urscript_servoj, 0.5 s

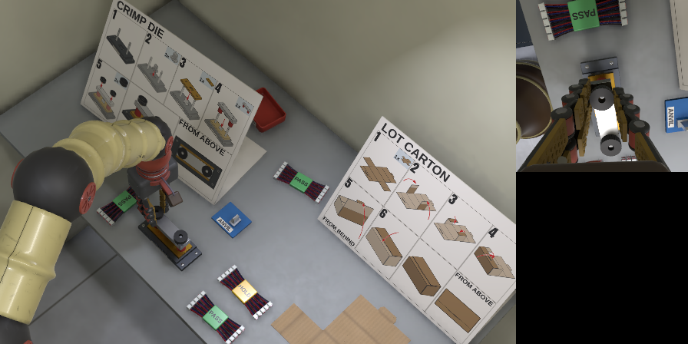R joints 4 23 39 79 0 39 -58, 634 -42 873, 0 0 -100, 80 -60 0, 26. Torso joints 243. Base. Camera -167 -394 2489, 51 9 -86, 27 -96 6
servoj([0.0717, 0.4061, 0.6727, 1.3777, 0.0010, 0.6794, -1.0040])
rq_move(204)
set_torso([0.243])
set_base([0.000, 0.000, 0.0000])

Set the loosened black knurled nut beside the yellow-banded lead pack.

servoj([0.0735, 0.4024, 0.6658, 1.3803, 0.0003, 0.6931, -1.6225])
rq_move(224)
set_base([0.000, 0.000, -0.0001])
